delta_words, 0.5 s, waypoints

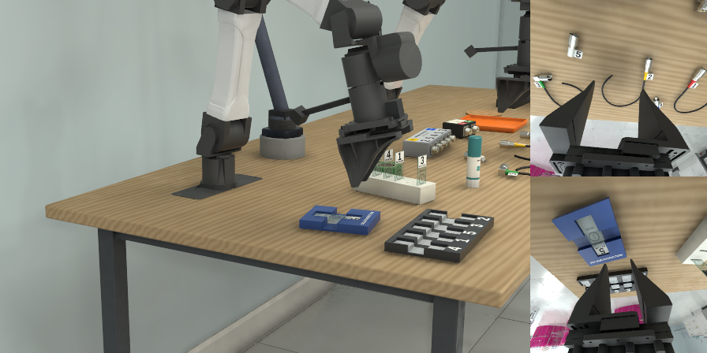R 150 320 1317, 22 97 -9, 42 -1 91, 38. L 532 283 1832, 0 100 0, 59 0 81, 75. Camera 393, 0 24 97, 100 0 0

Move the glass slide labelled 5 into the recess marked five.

R left 39 down 33 near 22 tipnear 3 ccw 5 tipright 7
